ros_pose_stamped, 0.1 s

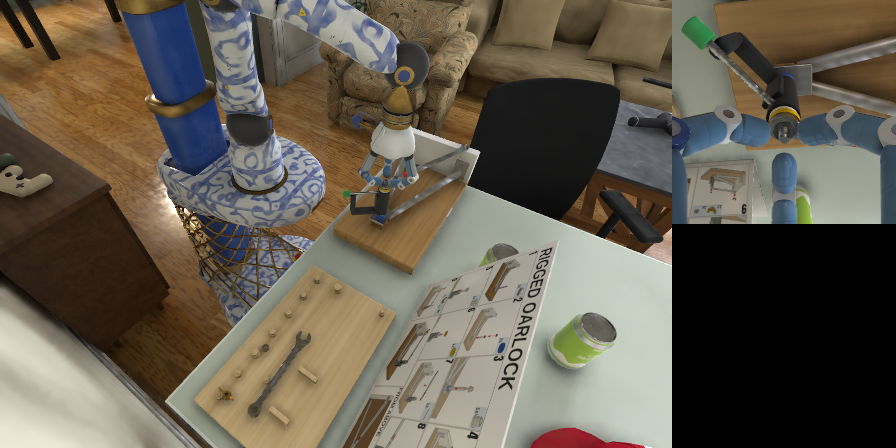R 432 2 922, -1 1 -100, 63 77 0, 22, tips 0 -19 132, 17 9 132, -16 10 132. Base. Camera 605 -555 1407, -32 60 -74, 87 49 2
pose: {position: {x: 0.4315, y: 0.0023, z: 0.9221}, orientation: {x: -0.337, y: -0.941, z: -0.002, w: 0.005}}
gripper: {position: 0.0219}
thumb: {thumb_x: 0.0000, thumb_y: -0.0189, thumb_z: 0.1319}
index: {index_x: 0.0166, index_y: 0.0093, index_z: 0.1325}
middle: {middle_x: -0.0163, middle_y: 0.0097, middle_z: 0.1322}
base: {forward: 0.0000, left: 0.0000, turn_left: 0.000}

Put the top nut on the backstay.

pose: {position: {x: 0.4296, y: -0.0086, z: 0.9449}, orientation: {x: -0.349, y: -0.937, z: -0.002, w: 0.005}}
gripper: {position: 0.0250}
thumb: {thumb_x: 0.0000, thumb_y: -0.0206, thumb_z: 0.1319}
index: {index_x: 0.0174, index_y: 0.0102, index_z: 0.1325}
middle: {middle_x: -0.0181, middle_y: 0.0104, middle_z: 0.1322}
base: {forward: 0.0002, left: -0.0001, turn_left: 0.000}
